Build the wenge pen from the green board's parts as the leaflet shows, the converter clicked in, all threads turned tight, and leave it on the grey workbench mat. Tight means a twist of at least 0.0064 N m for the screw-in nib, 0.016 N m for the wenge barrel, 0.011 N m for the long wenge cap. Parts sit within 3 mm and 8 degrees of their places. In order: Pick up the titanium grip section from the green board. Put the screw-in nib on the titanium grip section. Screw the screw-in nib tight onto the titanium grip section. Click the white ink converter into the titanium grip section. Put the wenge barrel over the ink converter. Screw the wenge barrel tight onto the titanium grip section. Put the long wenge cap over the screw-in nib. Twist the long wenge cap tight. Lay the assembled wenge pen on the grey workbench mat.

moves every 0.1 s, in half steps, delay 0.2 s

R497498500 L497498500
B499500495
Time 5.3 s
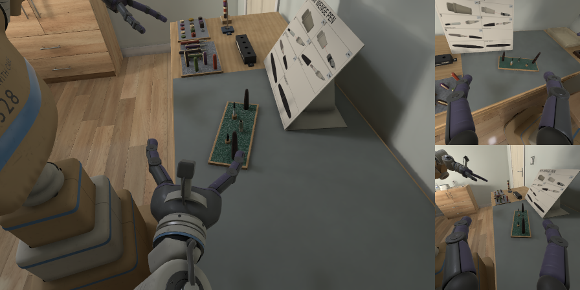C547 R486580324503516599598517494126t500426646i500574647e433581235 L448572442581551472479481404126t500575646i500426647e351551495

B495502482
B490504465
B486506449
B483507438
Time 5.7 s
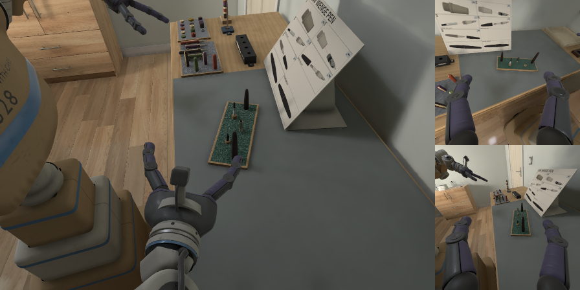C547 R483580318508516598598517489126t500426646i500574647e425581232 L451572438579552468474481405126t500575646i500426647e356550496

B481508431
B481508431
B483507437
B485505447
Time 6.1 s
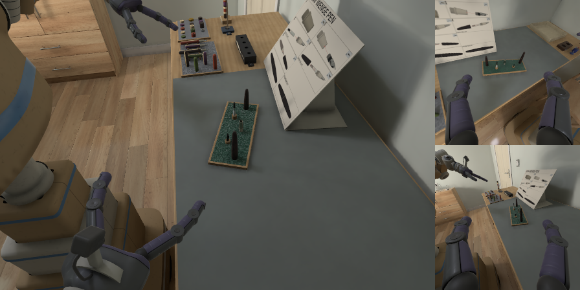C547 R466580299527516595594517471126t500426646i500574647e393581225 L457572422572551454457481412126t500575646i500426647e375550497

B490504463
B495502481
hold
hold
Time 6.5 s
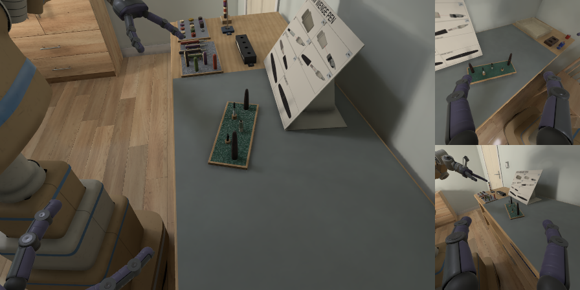C547 R454580288537516591590517460126t500426646i500574647e374581223 L459572412566551446447481417126t500575646i500426647e387551495

hold
hold
R503502508498502496500t500508500i500492500 L507504498489490512500t500492500i500508500
R512508519497502492500t500512500i500488500 L521514495477478525500t500488500i500512500
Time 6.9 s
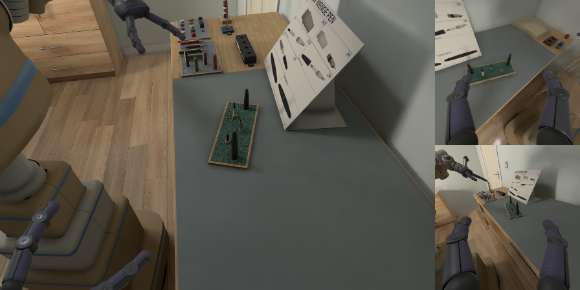C547 R455580288537516591590517460126t500426646i500574647e374581223 L460572412566551446447481417126t500575646i500426647e387551495

R526518537494504486500t500511500i500489500 L536526490461464543500t500489500i500511500
R538526551489508479500t500509499i500490499 L546532488450452555500t500491500i500511500
R547534564486510474500t500506500i500489500 L552536485443442562500t500493500i500511500
R551538571483510471500t500505500i500489500 L553538486445438563500t500495500i500511500
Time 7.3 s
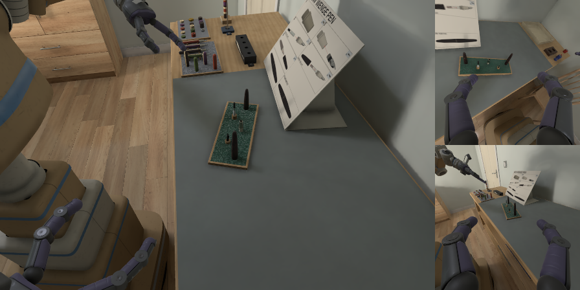C547 R460584295542517589590507457105t500439646i500560647e377585227 L467578411564556447477449417106t500561646i500439647e396555491

R554540574480510471500t500506500i500488500 L553540486446436562500t500495500i500511500
R553542575480510471500t500507500i500489500 L553538486448434560500t500494500i500511500
R555542577480510471500t500508500i500489500 L552538485448430560500t500493500i500511500
R556540575480512471500t500508500i500488500 L552538485449428559500t500492500i500511500e549500458
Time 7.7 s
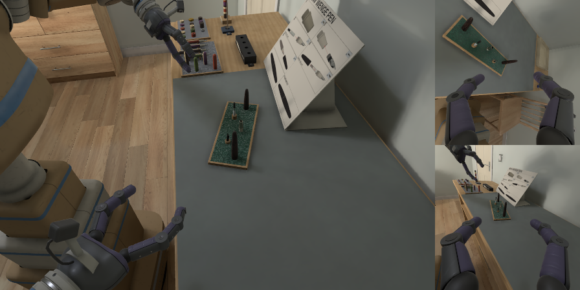C547 R472593310551518584586483452083t500447646i500546647e385593236 L478586408559564451538424447085t500554646i500453647e409560482

R554540574479512473500t500508500i500488500 L553536486452428556500t500492500i500512500
R554540574478512474500t500508500i500488500 L553536486452426556500t500492500i500512500
R556542575476510473500t500508500i500488500 L553538483452424556500t500492500i500512500e544500448
R556542575476510473500t500510500i500495500 L555540485454422553500t500492500i500507500e543500444
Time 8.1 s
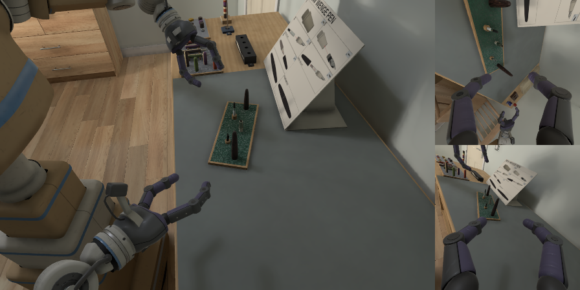C547 R484601325560519578577460450060t500457646i500533647e392600249 L489595405554572456581441504061t500544646i500466647e418561473

R550538567478510477500t500512500i500495500 L553536486457422550500t500489500i500506500e541502440
R541532559479510481500t500512500 L549536485460424547500t500488500i500504500
R529524543485508487500t500503499i500492498 L539528487468436538500t500488500
R518514525490504491500t500513496i500478492 L527518492479454526500t500492498i500514496
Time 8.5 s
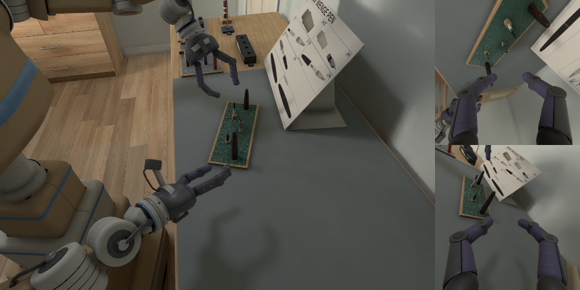C547 R495610340568520571566441454039t500470646i500526647e399603263 L501604402549578460577484562041t500532647i500475647e427561461

R509504511t500506499i500493498 L513506495488476513500t500496500i500501500
Rt500514497i500486495 L503500497496492504500t500499500
Rt500497502i500513504
R496498499t500495502 L497496500501500499500
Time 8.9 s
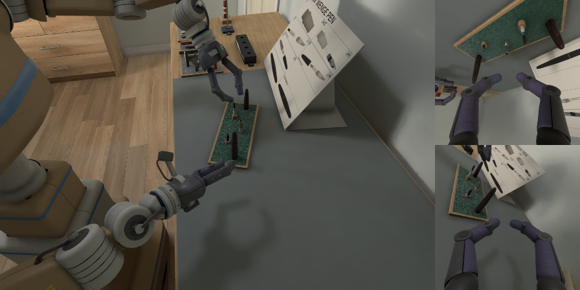C547 R498612343570521569563436456015t500480644i500512643e400603267 L505607401546580462563501578028t500524646i500479646e429561456

Li500499500
hold
hold
hold
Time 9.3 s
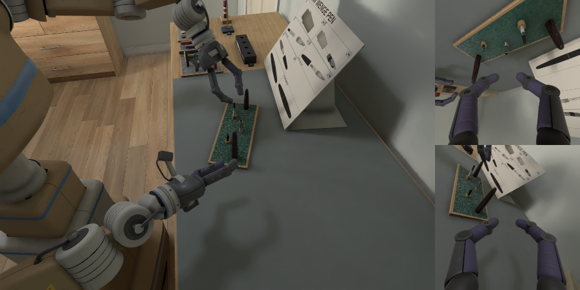C547 R498612343570521569563436455032t500475646i500524646e400603267 L505607401547580462563500578031t500524646i500477647e429561456

R497496497 L496496499
R497494497 L494494497
L494494497
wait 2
L500510497t500496500i500504500
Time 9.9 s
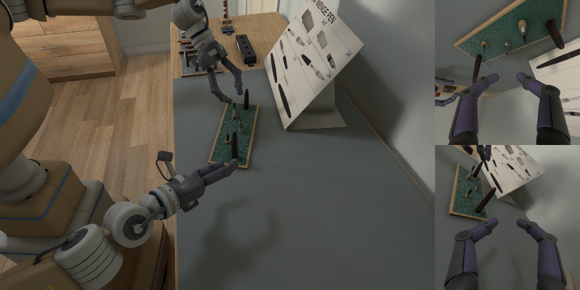C547 R498612343570521569563436456032t500475646i500524646e400603267 L505607401547580462563500578031t500524646i500477647e429561456

L503526494t500497499i500505499
L509552490t500492498i500512497
L512570487t500497499i500504499
L512570487t500493498i500510497
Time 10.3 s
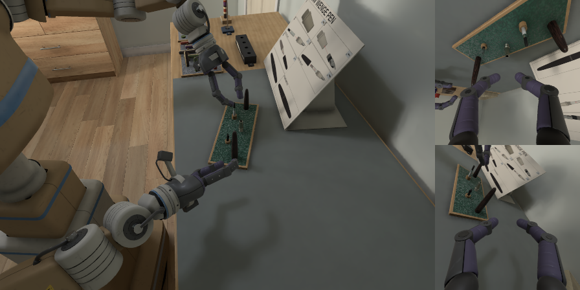C547 R498612343570521569563436456032t500475646i500524646e400603267 L506613400547580462563500578022t500520645i500482646e429564455

L509560490t500502501i500495501
L505544491i500495502
L503530494
L500514497
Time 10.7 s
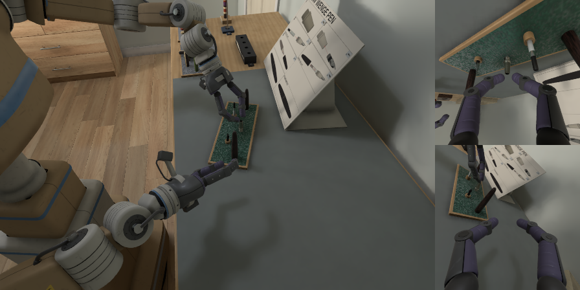C547 R498612343570521569563436455032t500475646i500524646e400603267 L509626397547580462563500578018t500518645i500484645e429570451

hold
L499496499
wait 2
L497496500500498500500t500496501i500505500
L497498500500496500500
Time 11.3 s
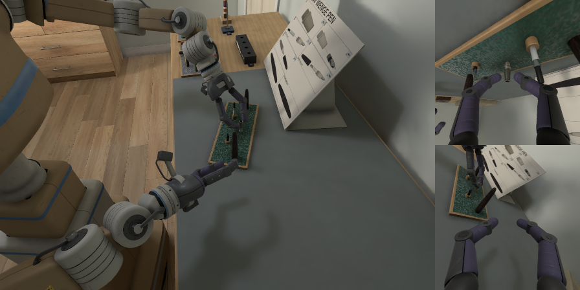C547 R498612343570521569563436455032t500475646i500524646e400603267 L509628397547580462563500578022t500520646i500481647e429571450

Lt500495500i500506500
Lt500494500i500506500
Lt500494500i500506500
Lt500494500i500506500
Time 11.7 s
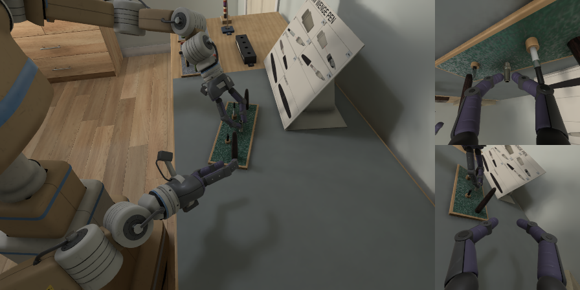C547 R498612343570521569563436455032t500475646i500524646e400603267 L509628397547580463561500579011t500514646i500487647e429571450

L499496499500502500500t500496498i500507497
Lt500491495i500515492
Lt500486492i500523487
L496494499t500485492
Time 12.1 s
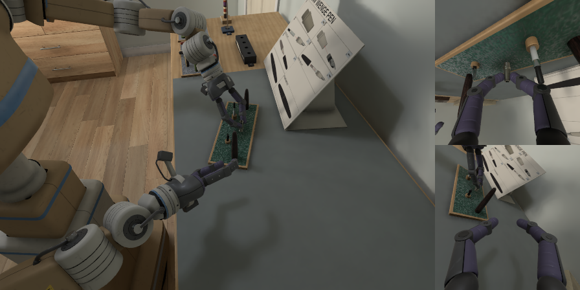C547 R498612343570521569563436455032t500475646i500524646e400603267 L509628397547580463562500578007t500512646i500489647e429571450

L496486499t500485493i500522489
L497476500
L497456500
L497438500
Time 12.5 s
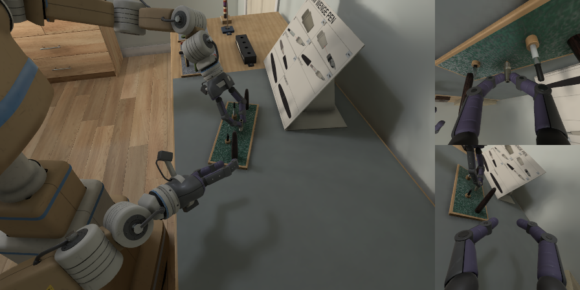C547 R498612343570521569563436455032t500475646i500524646e400603267 L509626397547580463562500578005t500511646i500489646e429570450

L496424499
L497414500
L499410499
L496416496500500500500
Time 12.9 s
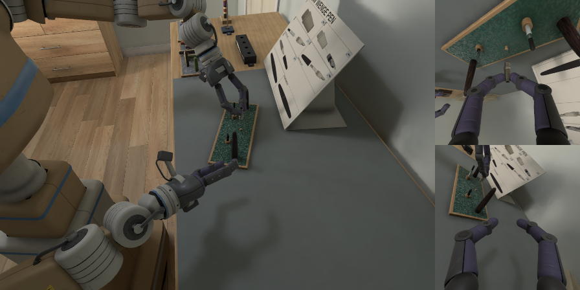C547 R498612343570521569563436455032t500475646i500524646e400603267 L509612397547580463562500578005t500511646i500489646e431563451

L489430482494500495500
L484452467487502491500
L479480446478502485500
L474500428471502482500
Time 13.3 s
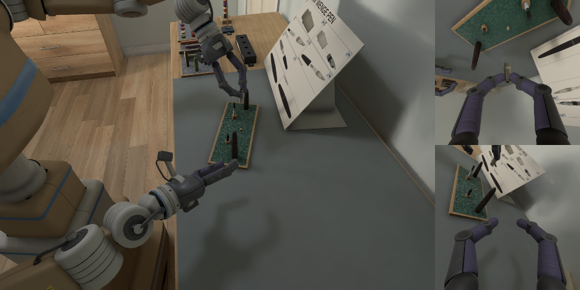C547 R498612343570521569563436455032t500475646i500524646e400603267 L508598394550577459562501578005t500511646i500489646e432558452

L468512417468502479500
L465514417466502477500
L465514417465504476500
L466512418466504477500
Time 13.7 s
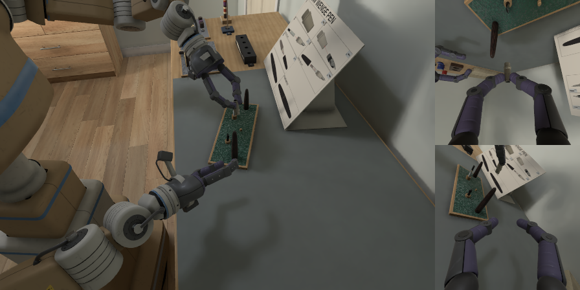C547 R498612343570521569563436456032t500475646i500524646e400603267 L503599377559559444564509576005t500511646i500489646e426573455

L466514415465504479500
L469514418465504479500
L475516426468504479500
L482518437474502481500
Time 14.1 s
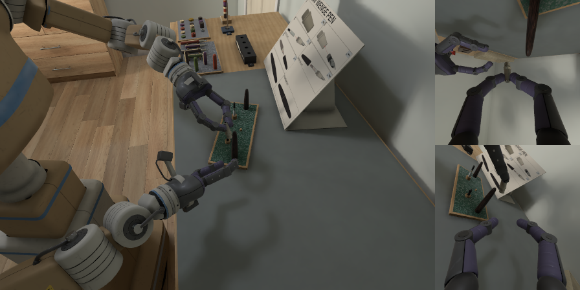C547 R498612343570521569563436456032t500475646i500524646e400603267 L497602360564535431568517572005t500511646i500489646e418590451

L493524451
L503528464494500495500
L507524474499500499500
L506522481
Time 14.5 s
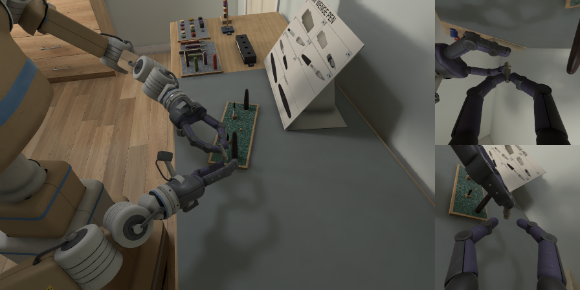C547 R498612343570521569563436455032t500475646i500524646e400603267 L496606349565521427570520569005t500511646i500489646e413598444

L505510488
hold
hold
hold
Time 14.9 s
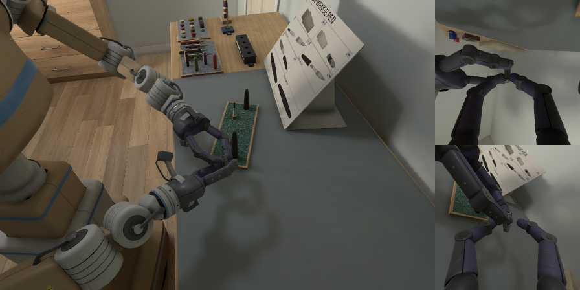C547 R498612343570521569563436455032t500475646i500524646e400603267 L497609346565521427570520569005t500511646i500489646e414598440

hold
hold
L497498503
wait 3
R496496502t500505500i500496500
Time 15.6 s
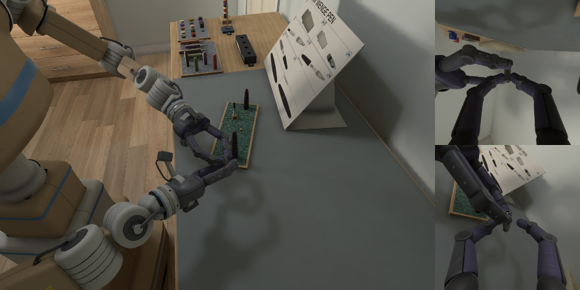C547 R498612343570521569563436455032t500475646i500524646e400603267 L497609347565521427570520569005t500511646i500489646e414599441

R494496503500500497500
Rt500505500i500496500
Rt500505500i500496500
Rt500505500i500496500
Rt500505500i500496500
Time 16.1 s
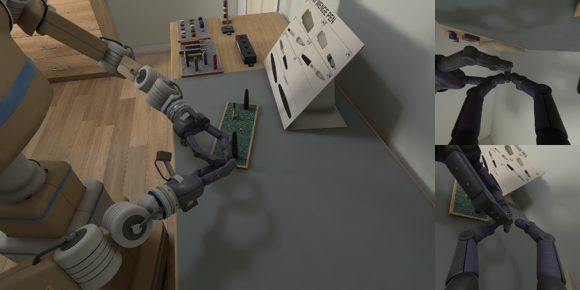C547 R498612343570520569562435455022t500481646i500520646e400604267 L497609347565521427570520569005t500511646i500489646e414599441

Rt500505500i500496500
Rt500505500i500496500
R497496500501500501500t500505500i500496500
Rt500499500i500495500
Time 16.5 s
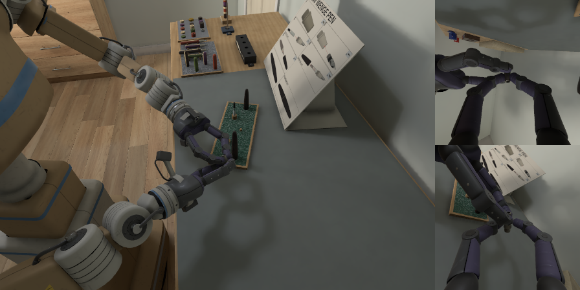C547 R497612343570520569562435456012t500487646i500516646e400604267 L497609347565521427570520569005t500511646i500489646e414599441

Rt500505498i500494498
Rt500513494i500483492
Rt500522489i500474485
Rt500522488i500472484
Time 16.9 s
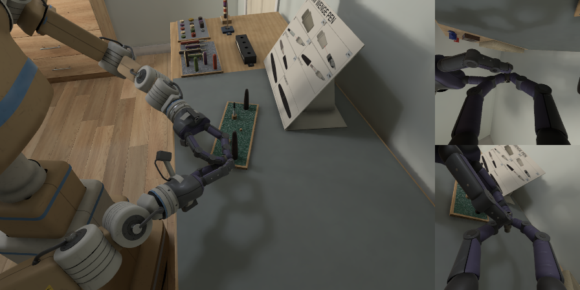C547 R497612343570520569562436455008t500488646i500513646e400604267 L497609347565521427570520569005t500511646i500489646e414599441

Rt500522488i500471484 Lt500489495i500517492
Lt500496499i500506498
Rt500521489 Lt500501500i500499500
Lt500503500i500497500
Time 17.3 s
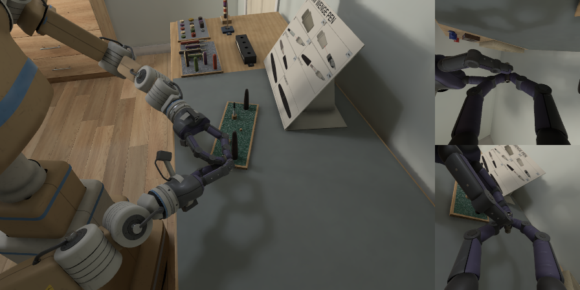C547 R497612343570520569562436455007t500489646i500513646e400604267 L497609346565521427570520569006t500511646i500489647e414599440

Lt500505500i500496500
L490496508t500510500i500491500
L482492516t500507500
L470486533i500495500
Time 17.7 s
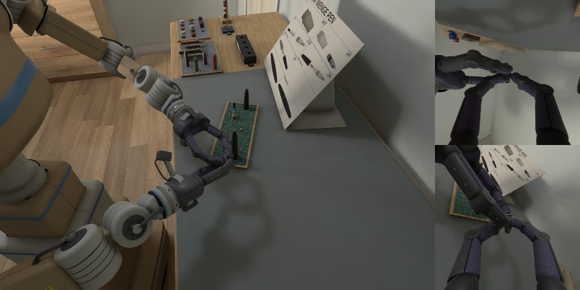C547 R498611343570520569562436455007t500489646i500513646e400604267 L496609347565521427570520569017t500517646i500484647e413599441

L463484547501500501500t500501500
L470486559510502507500
L485488567523502510500
L501490576536504517500
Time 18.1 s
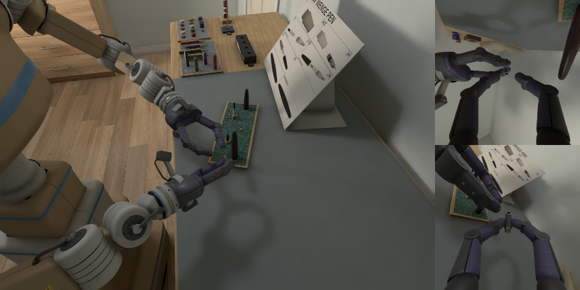C547 R497611343570520569562436455007t500489646i500513646e400604267 L490607356565524428570519569026t500521646i500479647e410598451

L509492582544504523500
L517492586547506526500
L518492587549506526500
L515494581545506525500
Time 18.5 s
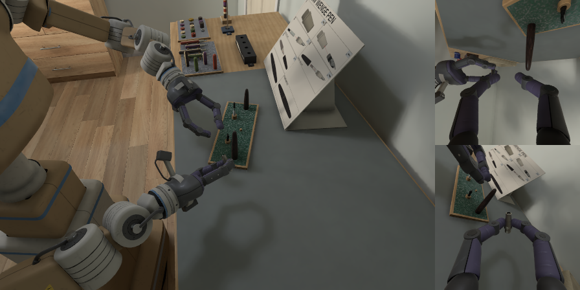C547 R498611343570520569562436455007t500489646i500513646e400604267 L492607372558552437570509571026t500522646i500479647e418583460

L513492572539506525500
L508494553531506520500
L503494532520504513500
hold
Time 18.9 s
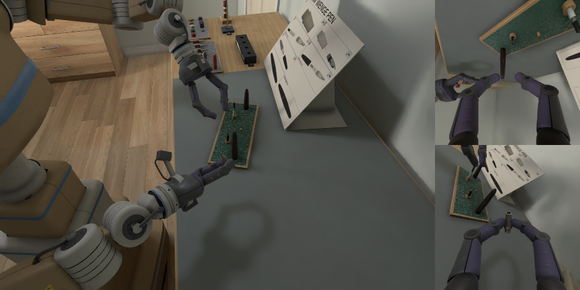C547 R497611343570520569562436455007t500489646i500513646e400604267 L494607388545575452572501569026t500522646i500479647e427568458

L499494504
L497496500501500501500
hold
hold
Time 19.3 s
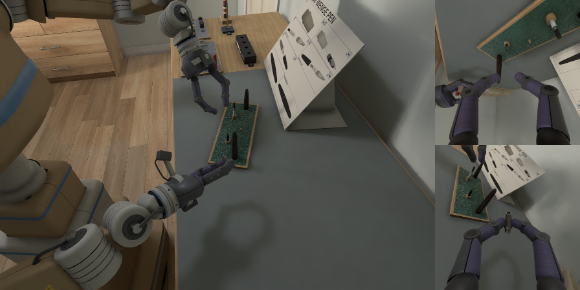C547 R497611343570520569562436455007t500489646i500513646e400604267 L495607390543578455572500569026t500522646i500479647e428565457

hold
hold
hold
L497496497
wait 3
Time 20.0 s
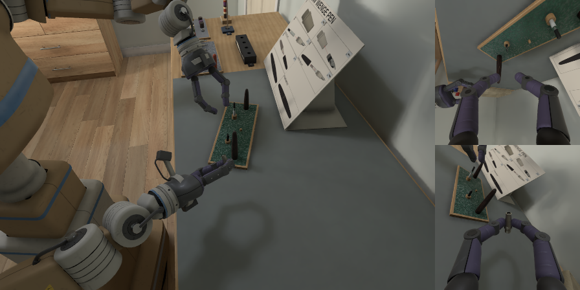C547 R497611343570520569562436455007t500489646i500513646e400604267 L495607390543578455572500569026t500522646i500479647e428565457

L500508497t500498500i500503499
L503520494t500495498i500509497
L505540491t500499499i500503499
L508556488t500495499i500507498
L509568487501500499500t500501501i500499501
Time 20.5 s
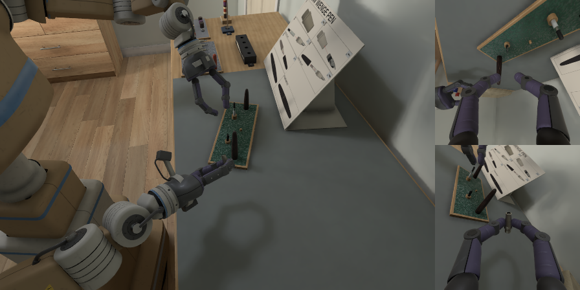C547 R497611343570520569562436455007t500489646i500513646e400604267 L495610389543578455573500569019t500519645i500484645e428567456

L509566487t500496500i500505499
L508556488t500502501i500497502
L505540491t500497499i500504499
L504530493t500501501i500496502
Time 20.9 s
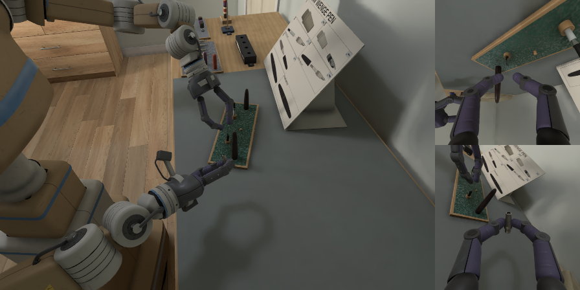C547 R497611343570520569562436455007t500489646i500513646e400604267 L498624386542579455573500569014t500517645i500486645e427573452

L501520496i500497501
L500510497
hold
hold
